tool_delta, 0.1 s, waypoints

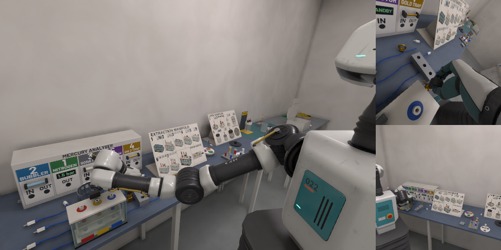R -225 540 643, 0 100 0, 51 0 86, 14, tips 14 31 124, 22 59 126, 5 60 125, -11 43 56, -22 42 51. Base. Camera 685, 2 33 95, 100 -7 0

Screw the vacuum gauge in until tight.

R499500499500500499486t504521493i499488496m500490495r501500500l501499501 B500500500
